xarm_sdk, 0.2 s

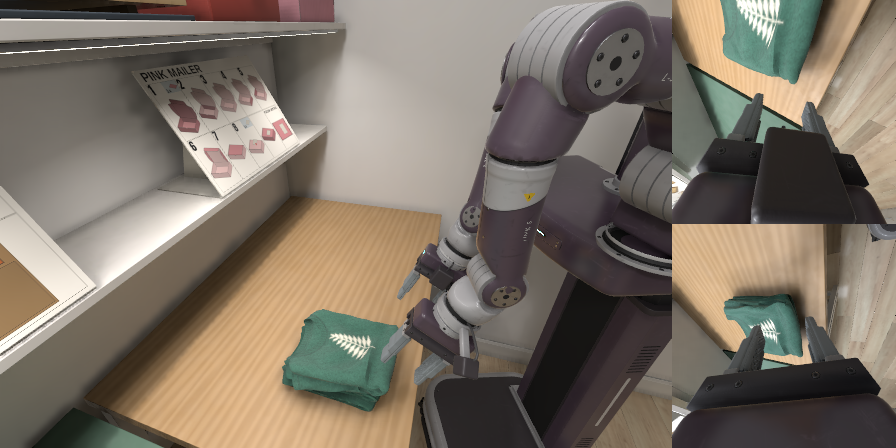R 363 79 912, 45 -2 -89, -82 38 -42, 58. L 418 227 913, 51 -4 -86, -81 31 -49, 57. Base. Camera 521 579 1410, 1 -86 -52, -100 1 -4
right.set_servo_cartesian([363.0, 79.1, 912.3, -154.8, 8.8, -110.7])
right.set_gripper_position(523)
left.set_servo_cartesian([418.5, 227.2, 912.6, -150.3, 7.2, -106.9])
left.set_gripper_position(516)
base.move(0.0, 0.0, 0.0)

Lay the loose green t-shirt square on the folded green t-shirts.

right.set_servo_cartesian([361.7, 65.7, 922.6, -157.4, 8.8, -111.6])
right.set_gripper_position(550)
left.set_servo_cartesian([423.1, 234.7, 923.7, -151.8, 8.7, -106.6])
left.set_gripper_position(552)
base.move(-0.1, 0.0, 0.0)
